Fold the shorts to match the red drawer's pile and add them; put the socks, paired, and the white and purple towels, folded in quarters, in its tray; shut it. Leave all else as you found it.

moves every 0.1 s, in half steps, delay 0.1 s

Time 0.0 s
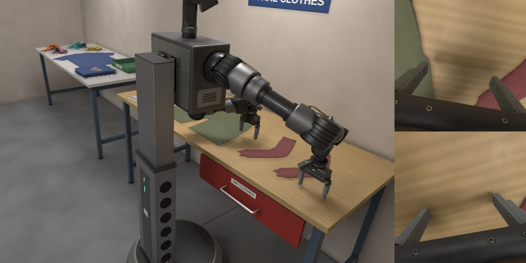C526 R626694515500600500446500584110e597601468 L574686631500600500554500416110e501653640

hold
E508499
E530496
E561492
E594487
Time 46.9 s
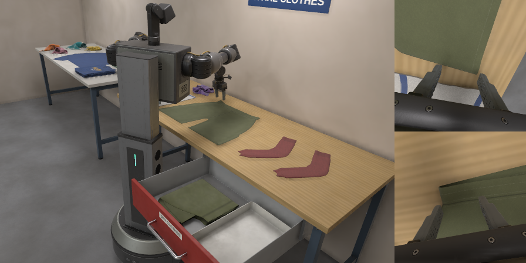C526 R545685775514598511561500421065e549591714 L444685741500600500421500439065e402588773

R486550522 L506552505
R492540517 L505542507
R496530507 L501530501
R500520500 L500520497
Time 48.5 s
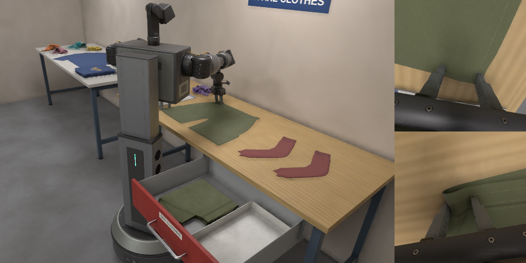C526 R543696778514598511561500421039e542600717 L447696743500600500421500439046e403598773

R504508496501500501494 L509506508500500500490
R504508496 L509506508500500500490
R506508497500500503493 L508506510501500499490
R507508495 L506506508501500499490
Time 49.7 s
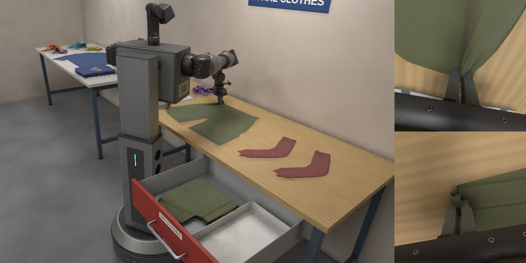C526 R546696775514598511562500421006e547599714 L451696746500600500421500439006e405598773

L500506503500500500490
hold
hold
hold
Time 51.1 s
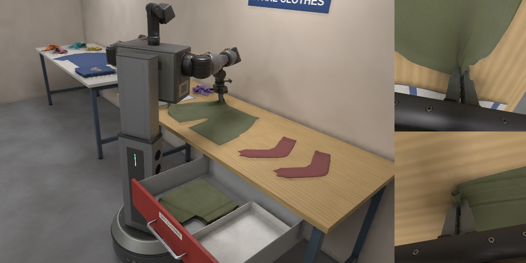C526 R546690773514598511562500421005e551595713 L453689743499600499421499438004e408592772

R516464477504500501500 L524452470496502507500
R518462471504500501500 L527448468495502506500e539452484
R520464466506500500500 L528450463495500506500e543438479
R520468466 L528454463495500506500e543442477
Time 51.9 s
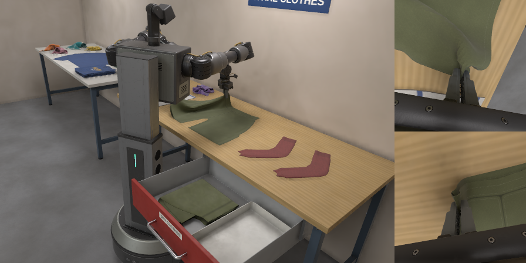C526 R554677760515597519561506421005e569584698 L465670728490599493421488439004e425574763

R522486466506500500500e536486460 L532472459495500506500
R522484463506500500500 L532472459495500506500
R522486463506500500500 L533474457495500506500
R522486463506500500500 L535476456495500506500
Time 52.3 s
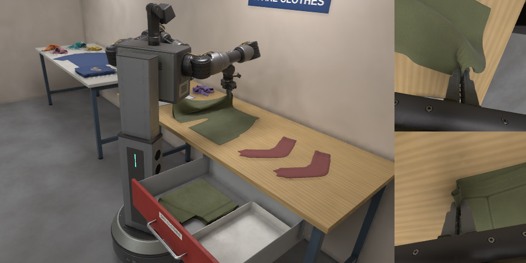C526 R559674753515596523561509421005e577581689 L472664720486598489422482440004e434571758

R525488463504502498500 L536478454495500506500
R525490461504502498500 L537480453495500506500e548486459
R526492459507500498500 L539482451495500506500e549474452
R525492458507500498500 L539482451495500506500e546472450
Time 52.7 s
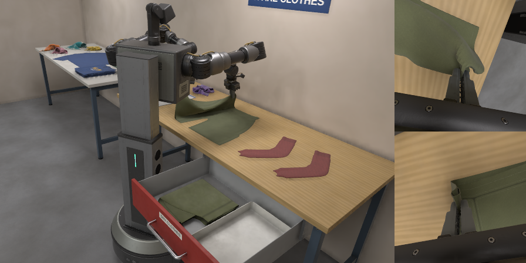C526 R563672746516595526561511421005e581580683 L478660711482597486423477441004e441569752

R526492456506500500500 L540484450495500506500e546490452
R528494458506500500500 L541488448495500506500e546500452
R526496459506500500500 L539492451495500506500e544504454
R516500474 L525496469e527504470
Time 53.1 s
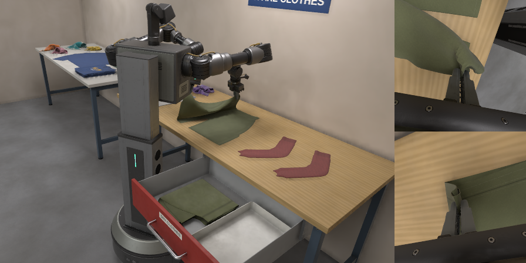C526 R569671737517594530561514422005e588580671 L487657701478596483424472441004e450566742

R505500488 L509498487
hold
hold
hold
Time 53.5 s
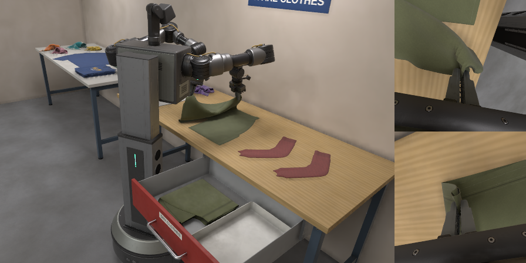C526 R570671734517594531561515422005e590580667 L489657698477596482424471442004e454567738

hold
hold
R503500500
hold
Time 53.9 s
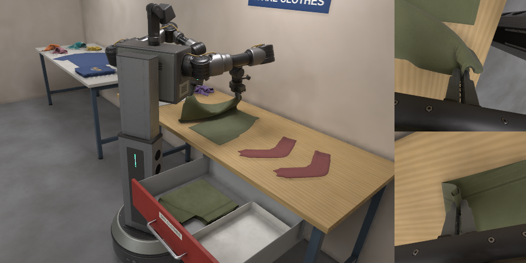C526 R571671734517594531561515422005e590580667 L489657698477596482424471442004e454567738

hold
hold
hold
hold
R499498501
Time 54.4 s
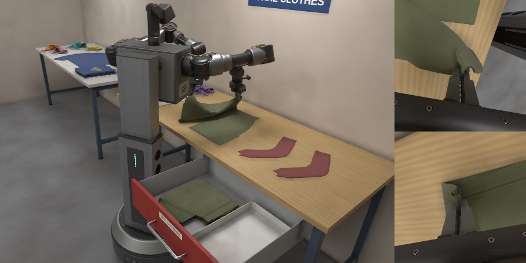C526 R571671734517594531561515422005e590581667 L489657698477596482424471442004e454567738

R497498503 L499498501 B500500499
R497498503 B500500497
R497500503 L499500501 B500500496
R497500503 L497500500500498500500 B500500494
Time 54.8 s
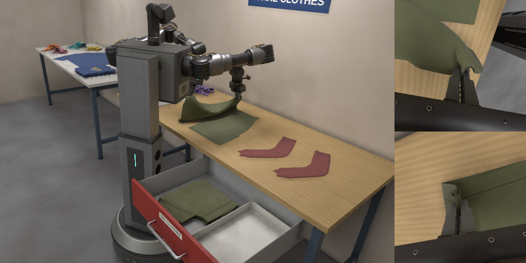C526 R571670734517594531561515422005e590580667 L489657698477596482424471442004e454567738

R495500506500498500500 L496500502 B500500493
R492498509 L495500503 B500500492
R489498512500498500500 L493500505499498502500 B500500491
R490500515500498500500 L492500506499496502500 B500500489
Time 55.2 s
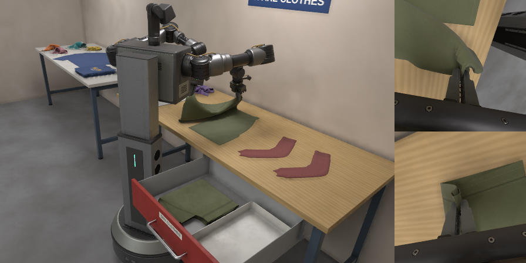C526 R572671733517594531560515421005e590580665 L490657697477596482424471442004e455567739

R489500517500496500500 L492500506500496500500 B501500488
R486500520502496501500 L492500506500496500500 B501500487
R485500521502496501500 L491498508500496500500 B500500486
R484500523501494498500 L490498510500494500500 B500500485
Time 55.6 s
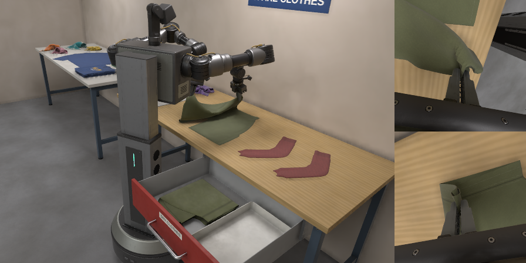C526 R572670732517594530559515421005e589580663 L490657697476596482423470443004e457567740

R479498527501494498500 L487498510500494500500 B500500484
R477498530500494500500 L486500512500494500500 B500500482
R479498532500494500500 L485500514500494500500 B500500482
R478498533502494501500 L485500511499494502500 B500500481
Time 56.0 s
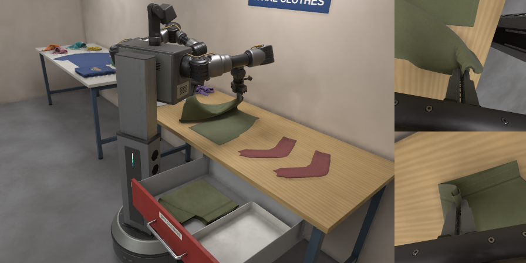C526 R573671731518594530559515420005e588581661 L491657697477596482423471443004e459567743

R476500534502492501500 L485500514499492502500 B500500480
R473500535500492500500e481496538 L484500513500492500500 B500500479
R473500537500492500500e480494542 L483498515500492500500 B500500479
R471498541501492498500 L482498517500492500500 B501500478
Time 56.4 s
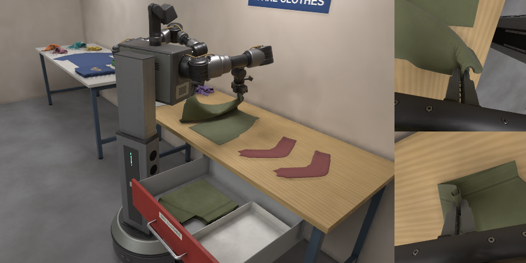C526 R574671730518594530558515420005e585580659 L491657696476596483423471444004e463568746

R469500542500492500500 L481500516500492500500 B501500477
R470500543500492500500 L482500515500492500500 B500500476
R471498543502490501500 L481500517500490500500 B500500476
R470498543502490501500 L480498516499490502500 B500500476
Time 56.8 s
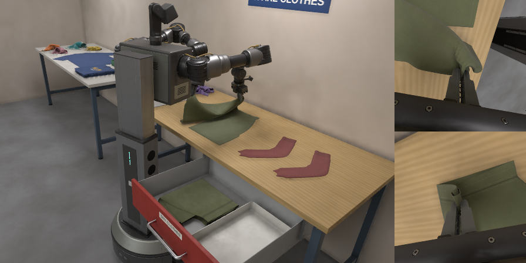C526 R574671730518594530558514420005e583580658 L491657696476596483422471444004e466568749

R467498546502490501500 L479498518499490502500 B500500475
R467500548500490500500 L479500519500492500500 B500500475
R466500548501490498500 L480500519500490500500 B501500475
R467500549501490498500 L478500519500490500500 B500500474
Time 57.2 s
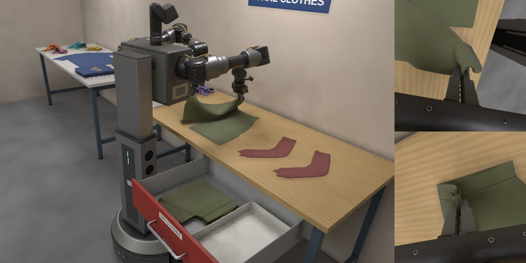C526 R574671729518594530558515420005e581581655 L491657696476596483422470445004e470569752

R468498549500490500500 L479500519500490500500 B500500474
R465498548502490501500e473498543 L477500519500490500500 B500500475
R463498550502490501500 L477498519499490502500 B501500475
R467498550500490500500 L478500520499490502500 B500500475
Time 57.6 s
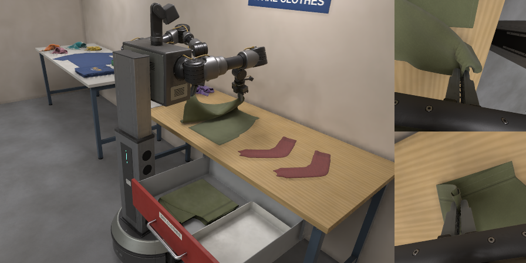C526 R574671729518594530558515420005e576582653 L491657696476596483422471445004e475571756

R468498550500490500500 L478500520500490500500 B500500475
R466500546500490500500 L479500518500490500500 B500500476
R464500548502490501500 L480498519500490500500 B501500475
R466500546502490501500 L480498517500490500500 B500500476
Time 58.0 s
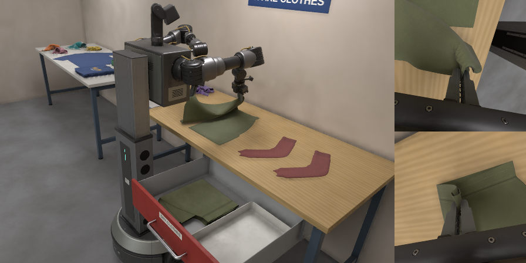C526 R574671729518594530558515420005e572582653 L491657696476596483422471445004e478571759

R469500547500490500500 L481500518500490500500e477494525 B500500476
R468498546500490500500 L479500517500490502500e478496523 B500500478
R467498546500492500500 L478498517500490502500 B500500478
R468500544500492498500 L480500518500490500500 B500500478
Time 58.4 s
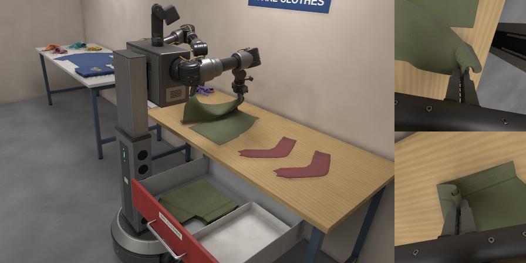C526 R574671729518594530558515420005e568583652 L491657696476596483422471444004e482571761

R469500543500492498500 L480500517500492500500 B500500479
R472498542502490500500 L483500517500492500500 B501500480
R473498540502490500500 L483500515500492500500 B501500481
R474500539500492500500 L484500516500492500500 B500500482
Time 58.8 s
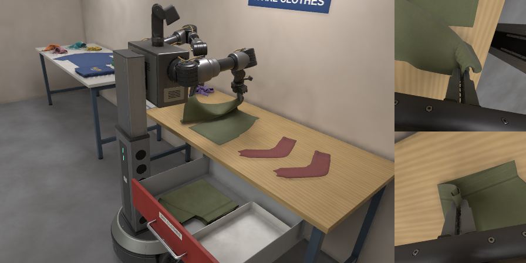C526 R574670730518594530558515420005e563584652 L491657696476596483422471444004e485571763

R473500537500494500500 L482498514500492502500 B500500483
R474498535500494500500 L482498514500492502500 B500500484
R476498534502492500500 L485500512500494500500 B500500485
R479500530502492500500 L487500511500494500500 B500500486
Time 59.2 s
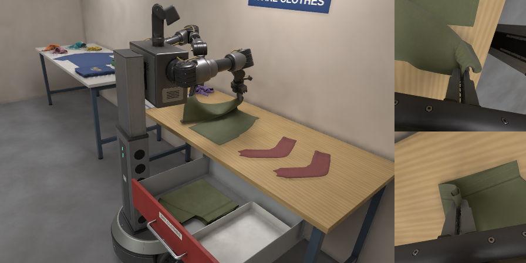C526 R573670731518594530558515420005e558585652 L490657697476595483423470443004e488572765

R480500528500494500500 L487500511500494500500 B500500487
R480500527500494500500 L489500511500494500500 B500500489
R482500527500496500500 L487500509500494500500 B500500490
R483500525500496500500 L488498507500494500500 B500500491
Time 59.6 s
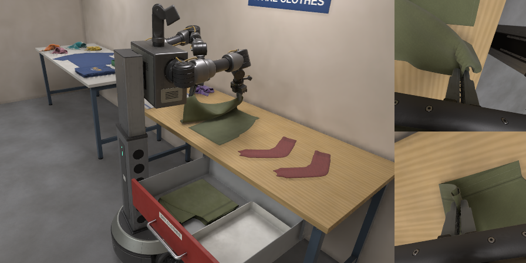C526 R573671732517594531560515421005e554586653 L490657697476596483423471443004e490572766

R485498519500496500500 L492498508 B500500492
R487498515502496500500 L494498506498496500500 B500500494
R489498514 L494500506 B500500495
R492500514500498500500 L494500504500498502500 B500500496
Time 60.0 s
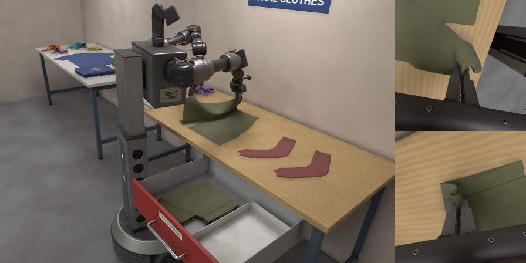C526 R571671733517594531560515421005e551587654 L490657698477596482424471442004e491573768

R492500512500498500500 L494500504
R494500508500498500500 L496500504500498500500
R496500506 L496500502
R496498506500498500500 L496500500500498500500
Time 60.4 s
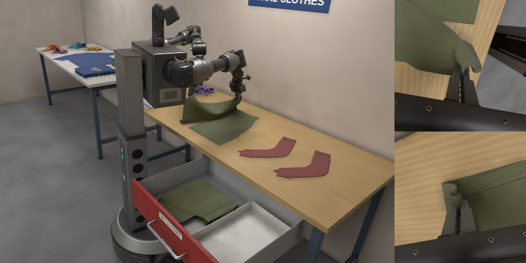C526 R571671734517594531561515422005e550587655 L489657698476596482424470442004e491573768

L498498500
hold
hold
hold
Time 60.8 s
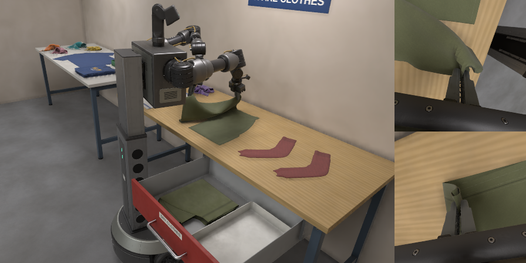C526 R570670735517594531561515422005e549587656 L489657698477596482425470441004e491573768

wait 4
E512501
E538504
E569507
E588509
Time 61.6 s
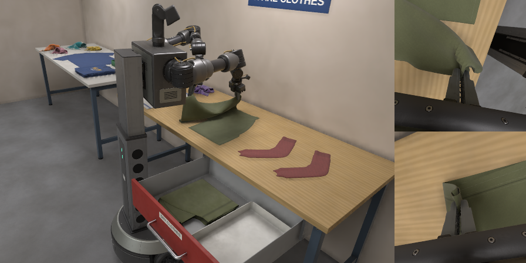C526 R570670735517594531561515422005e549587656 L489657698477596482425470441004e491573768

E587509
E565507
hold
hold
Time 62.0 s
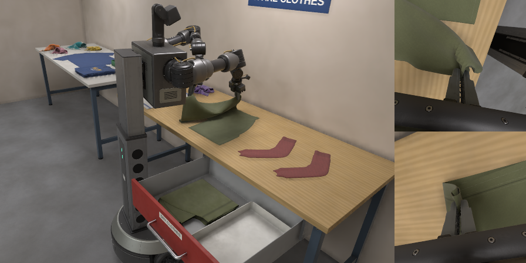C526 R570670735517594531561515422005e549587656 L489657698477596482425470441004e491573768

hold
hold
hold
hold
R507502495 L516498477500500496500
